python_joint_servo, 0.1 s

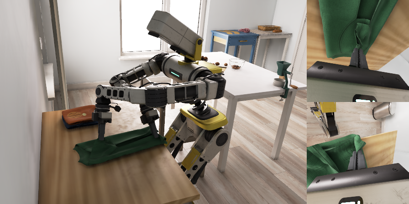R joints 60 27 -89 127 -123 58 -80, 256 79 37, -3 62 -78, 1 78 62, 2. L joints 92 5 -103 73 -102 91 -108, 519 42 75, 21 31 -93, -8 95 30, 3. Torso joints 292. Base. Camera 803 1041 710, -44 -80 -41, -88 47 3
right.servo_j([1.051, 0.464, -1.548, 2.219, -2.143, 1.007, -1.402])
right.gripper.move(0.002)
left.servo_j([1.611, 0.090, -1.794, 1.278, -1.787, 1.593, -1.889])
left.gripper.move(0.003)
torso.move(0.292)
base.move(0.000, 0.000, 0.000)

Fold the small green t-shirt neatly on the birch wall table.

right.servo_j([1.074, 0.433, -1.541, 2.214, -2.124, 1.048, -1.379])
left.servo_j([1.637, 0.167, -1.764, 1.346, -1.764, 1.584, -1.909])
left.gripper.move(0.001)
